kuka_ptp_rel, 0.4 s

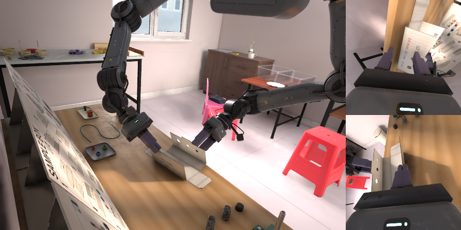R joints 51 27 -102 63 -29 35 -134, 407 -42 875, -21 79 -58, 94 0 -34, 1. L joints -5 23 -83 91 55 -27 -57, 256 22 846, 73 -21 -65, 67 0 75, 54. Torso joints 619. Base. Camera 861 403 1285, -70 -59 -41, -68 73 9

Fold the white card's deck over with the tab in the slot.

R: PTP_REL {A1 -0.04, A2 0.05, A3 0.00, A4 0.08, A5 0.02, A6 -0.04, A7 0.00}
R: GRIP(0.0)
L: PTP_REL {A1 0.53, A2 -3.55, A3 -0.83, A4 -8.95, A5 5.29, A6 11.90, A7 0.50}
